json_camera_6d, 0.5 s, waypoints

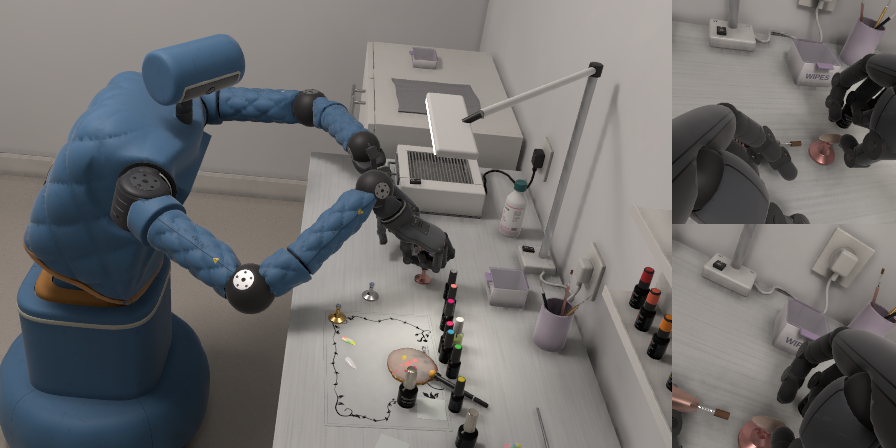R 185 86 1581, 3 77 64, 97 14 -22, 9, tips 17 29 108, 25 64 109, 6 44 75, -13 41 66. L 124 36 1648, -21 94 -27, -95 -26 -16, 16, tips 17 -24 123, 26 -69 125, 6 -44 75, -13 -40 67. Camera 941, 9 -84 -53
{"right": {"position": [0.185, 0.086, 1.581], "rotation": [0.254, -0.622, 0.740, 0.967, 0.138, -0.216], "gripper": 0.009, "thumb": [0.017, 0.029, 0.108], "index": [0.025, 0.064, 0.109], "middle": [0.006, 0.044, 0.075], "ring": [-0.013, 0.041, 0.066]}, "left": {"position": [0.124, 0.036, 1.648], "rotation": [0.226, -0.227, -0.947, -0.952, -0.259, -0.164], "gripper": 0.016, "thumb": [0.017, -0.024, 0.123], "index": [0.026, -0.069, 0.125], "middle": [0.006, -0.044, 0.075], "ring": [-0.013, -0.040, 0.067]}}

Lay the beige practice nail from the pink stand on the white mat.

{"right": {"position": [0.183, 0.098, 1.591], "rotation": [0.253, -0.626, 0.738, 0.967, 0.137, -0.215], "gripper": 0.010, "thumb": [0.017, 0.028, 0.108], "index": [0.026, 0.064, 0.109], "middle": [0.006, 0.044, 0.075], "ring": [-0.013, 0.041, 0.066]}, "left": {"position": [0.123, 0.036, 1.649], "rotation": [0.232, -0.223, -0.947, -0.950, -0.263, -0.171], "gripper": 0.016, "thumb": [0.017, -0.024, 0.123], "index": [0.026, -0.069, 0.125], "middle": [0.006, -0.044, 0.074], "ring": [-0.013, -0.040, 0.067]}}
